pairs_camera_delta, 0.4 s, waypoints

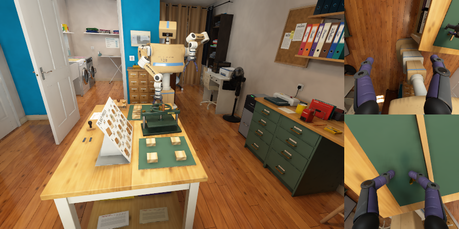R -144 -67 1671, -5 91 41, -96 -15 21, 30, tips 0 -23 146, 0 23 147. L 187 -443 1667, -4 91 42, -94 11 -33, 126, tips 0 75 146, 0 -74 147. Base. Camera 1464, 5 -91 -41

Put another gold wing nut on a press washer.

R: position x=-4 y=-18 z=-8 grip=+10 thumb thumb_x=+0 thumb_y=-5 thumb_z=+0 index index_x=+0 index_y=+5 index_z=+0 | L: position x=+1 y=+0 z=+0 | base forward=+0 left=+0 turn_left=-0.1
